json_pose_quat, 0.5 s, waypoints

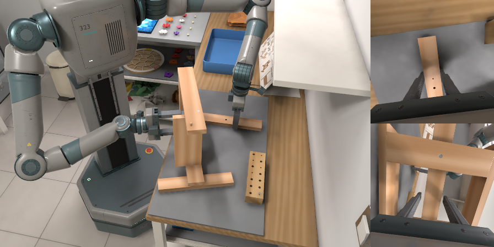R 426 177 958, 47 89 0, -6 3 100, 72. L 428 419 829, 0 -1 -100, 72 -69 0, 50. Base. Camera 1152 -303 1818, -60 38 -71, 54 84 -1
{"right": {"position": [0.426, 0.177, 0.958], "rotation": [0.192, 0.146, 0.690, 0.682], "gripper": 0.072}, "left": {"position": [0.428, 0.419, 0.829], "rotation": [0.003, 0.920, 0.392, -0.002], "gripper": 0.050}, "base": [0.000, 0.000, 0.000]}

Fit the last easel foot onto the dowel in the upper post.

{"right": {"position": [0.406, 0.120, 1.004], "rotation": [0.159, 0.095, 0.686, 0.704]}, "left": {"position": [0.446, 0.401, 0.904], "rotation": [0.200, 0.903, 0.375, -0.067], "gripper": 0.039}}
